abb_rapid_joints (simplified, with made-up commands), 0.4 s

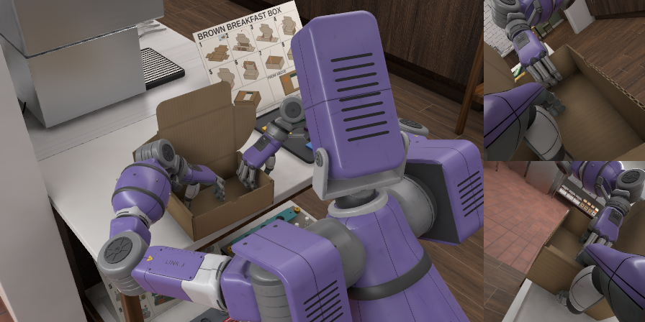R joints 93 47 -58 97 99 -72 -44, 513 -123 882, 1 4 -100, 10 99 4, 4, tips 16 41 122, 20 60 125, 4 61 123, -12 64 121. L joints 102 31 -68 82 99 -72 -48, 545 31 876, 0 -2 -100, 4 100 -2, 88, tips 15 6 124, 21 -98 125, 4 -96 125, -12 -98 121. Torso joints 353. Base. Camera -321 569 1783, 63 -48 -60, -62 -79 -2
T_ROB_R: MoveAbsJ [93.4,47.4,-58.0,96.7,98.8,-72.4,-43.6], v10, fine, tool0;
T_ROB_R: g_MoveTo 3.9;
T_ROB_R: Set_thumb [15.9,41.5,121.9];
T_ROB_R: Set_index [20.1,59.6,124.6];
T_ROB_R: Set_middle [3.7,61.2,123.4];
T_ROB_R: Set_ring [-12.4,63.5,120.5];
T_ROB_L: MoveAbsJ [102.0,30.5,-67.5,82.0,99.0,-72.4,-48.0], v10, fine, tool0;
T_ROB_L: g_MoveTo 87.6;
T_ROB_L: Set_thumb [14.6,5.7,124.2];
T_ROB_L: Set_index [20.9,-97.9,125.5];
T_ROB_L: Set_middle [3.8,-95.9,125.0];
T_ROB_L: Set_ring [-12.2,-98.4,121.2];
Set_torso [353.4];
Set_base [0.0,0.0,0.0];

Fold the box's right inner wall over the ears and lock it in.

T_ROB_R: MoveAbsJ [96.6,44.8,-60.6,96.3,94.5,-76.3,-39.3], v40, fine, tool0;
T_ROB_R: g_MoveTo 0.0;
T_ROB_R: Set_thumb [19.5,72.3,104.5];
T_ROB_R: Set_index [19.9,40.8,116.6];
T_ROB_R: Set_middle [4.4,55.5,121.6];
T_ROB_R: Set_ring [-12.4,60.1,120.0];
T_ROB_L: MoveAbsJ [101.1,30.5,-67.6,81.4,99.2,-72.1,-49.0], v20, fine, tool0;
T_ROB_L: g_MoveTo 86.5;
T_ROB_L: Set_thumb [15.4,4.0,124.6];
T_ROB_L: Set_middle [3.9,-97.2,125.1];
T_ROB_L: Set_ring [-12.1,-98.6,121.2];
Set_base [-0.1,0.1,0.0];
